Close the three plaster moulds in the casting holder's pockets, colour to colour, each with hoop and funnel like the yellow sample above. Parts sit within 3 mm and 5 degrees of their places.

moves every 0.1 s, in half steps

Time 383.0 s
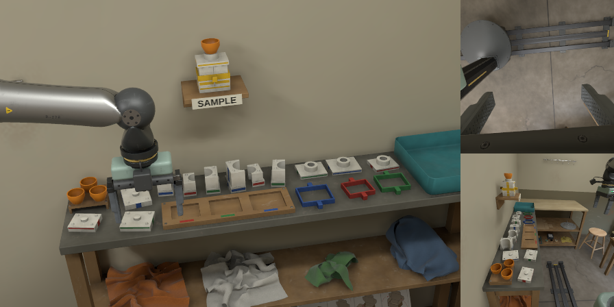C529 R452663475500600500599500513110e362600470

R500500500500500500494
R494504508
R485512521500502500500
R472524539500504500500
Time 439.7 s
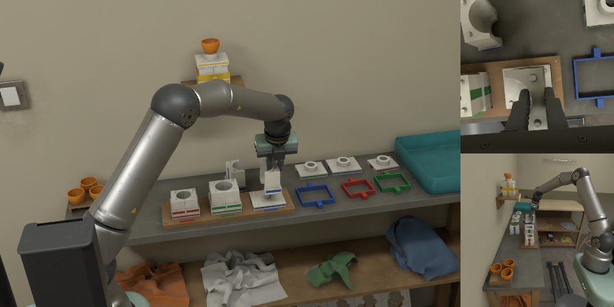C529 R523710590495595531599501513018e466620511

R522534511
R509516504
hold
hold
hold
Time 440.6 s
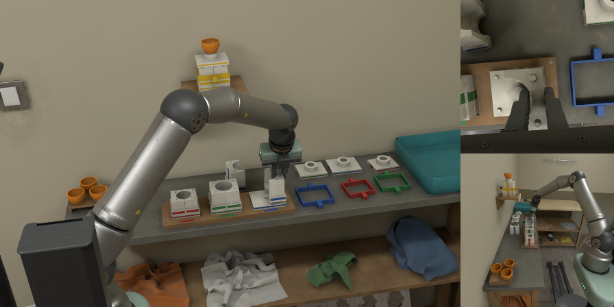C529 R525717592496595530599500514018e470625514

R498512499
hold
hold
R500504500500500500514
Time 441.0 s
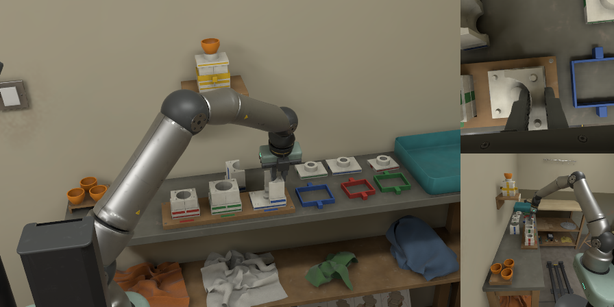C529 R525718591496595530599500514018e470625514

hold
hold
hold
R500490497
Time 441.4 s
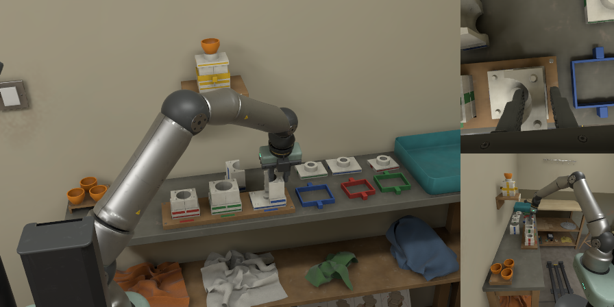C529 R525719591496595530599500514032e471625514

R501472491
R497456490
R489452495502498501500
R471466509504498501500
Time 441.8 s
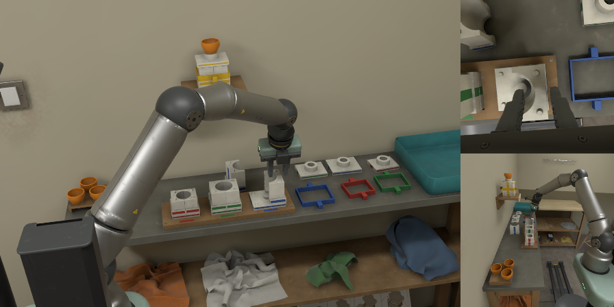C529 R524711590496595531599500514032e468622511

R449486529509496501500
R424502553510494503500
R410508565513492502500
R406510568515492503500
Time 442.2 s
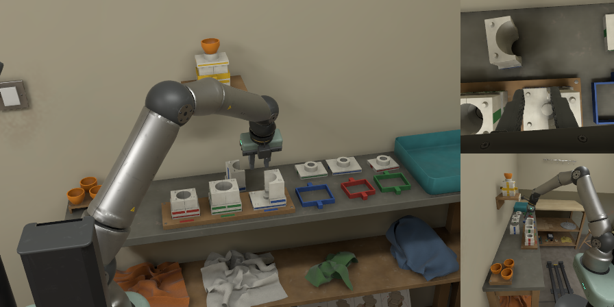C529 R511710598493593537598500517032e463619512

R414508561513494502500
R429506550510494503500
R454504533507496500500
R474502518504498501500
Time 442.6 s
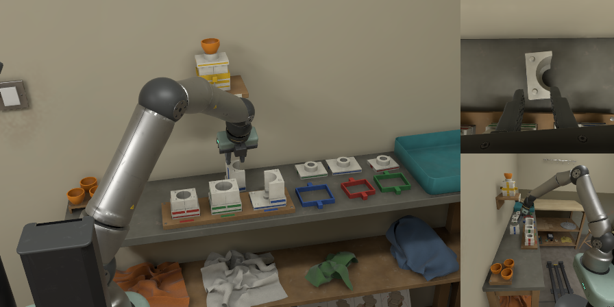C529 R493711611490589545597500522032e460618514

hold
R499500502
hold
hold
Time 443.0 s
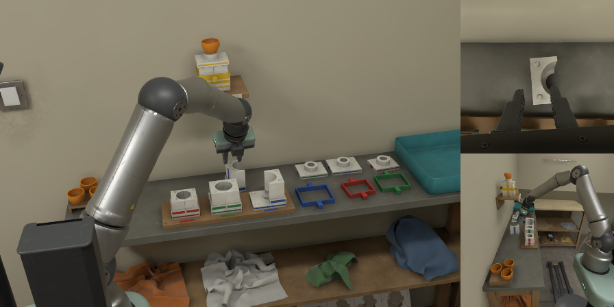C529 R492711612489589545597500523032e459618515

R499518509
R497536518502500501500
R495544524
R495542524
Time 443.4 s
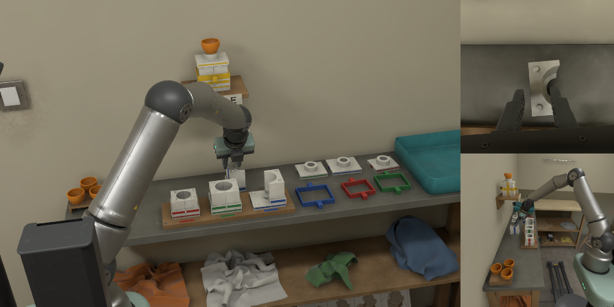C529 R491719616489588546597500523032e462621518

R495540521
R497534518
R499518509
hold
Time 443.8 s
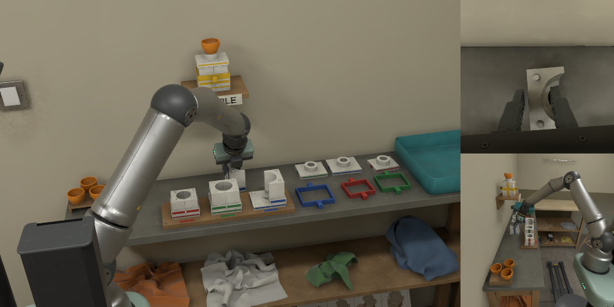C529 R490725619489588546597500523032e464625522

hold
hold
R500500500500498500478
hold
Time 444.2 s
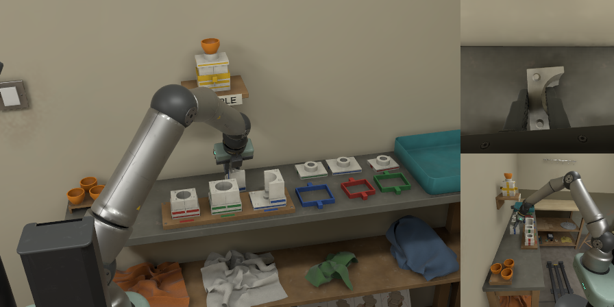C529 R490724619489588546597500524019e464625522

R500500500500500500500
hold
R498498499
R500486493
R505468484
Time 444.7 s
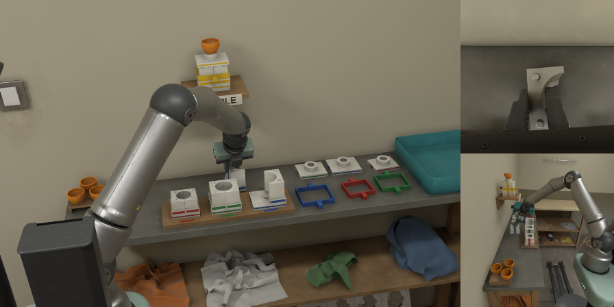C529 R490722618489588546597500523019e464624521

R509452477500502500500
R514444478500504500500
R527456490500504500500
R536474502
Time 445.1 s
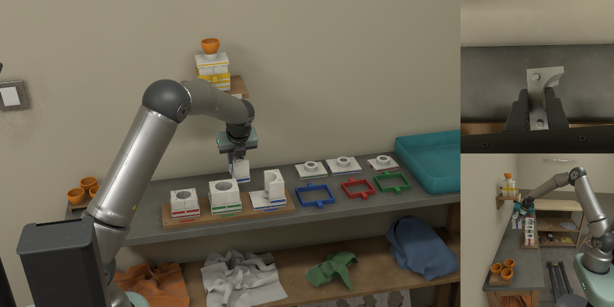C529 R495713614490588546598500521019e461620517

R535490493500504500500
R528498471
R525500442501504498500
R525502422500506500500
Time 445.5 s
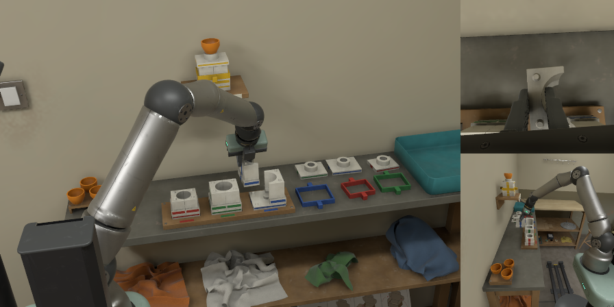C529 R501712608491588546598500519019e463619512

R521502417500506500500
R518504424500504500500
R514502443499504502500
R511502461
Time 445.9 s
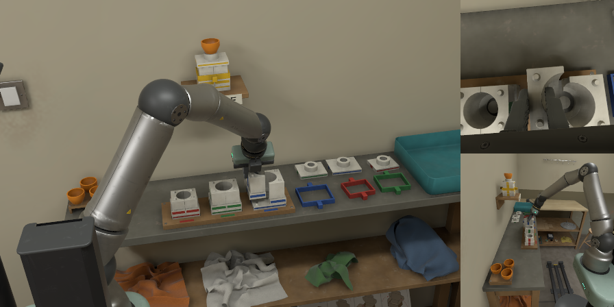C529 R505713591493588547599500514019e462614503

R506500482
hold
hold
R500500500
